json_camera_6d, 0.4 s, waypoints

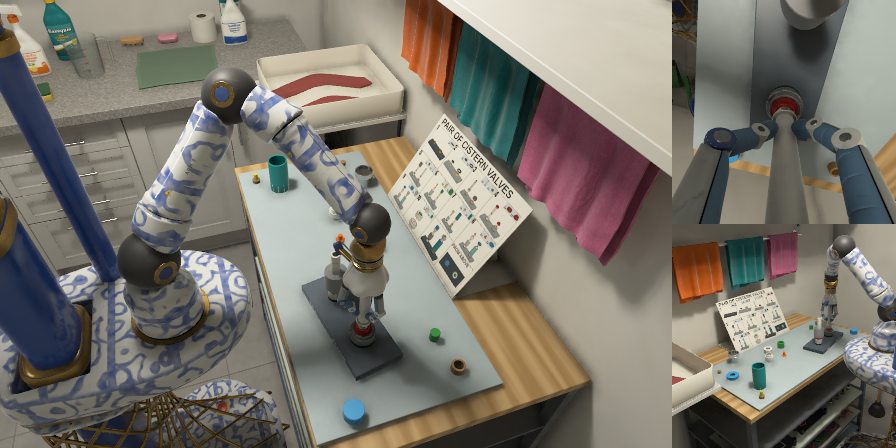R 59 181 1016, 0 72 69, 99 -8 9, 17, tips 0 -15 146, 15 9 146, -15 9 146. Base. Camera 1815, 0 -72 -70
{"arm": {"position": [0.059, 0.181, 1.016], "rotation": [-0.124, -0.684, 0.719, 0.992, -0.083, 0.092], "gripper": 0.017, "thumb": [0.000, -0.015, 0.146], "index": [0.015, 0.009, 0.146], "middle": [-0.015, 0.009, 0.146]}, "base": [0.000, 0.000, 0.000]}

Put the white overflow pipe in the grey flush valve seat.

{"arm": {"position": [0.059, 0.185, 1.020], "rotation": [-0.125, -0.684, 0.719, 0.992, -0.083, 0.093], "gripper": 0.002, "thumb": [0.000, -0.005, 0.141], "index": [0.003, 0.002, 0.139], "middle": [-0.003, 0.002, 0.139]}, "base": [0.000, 0.000, 0.000]}
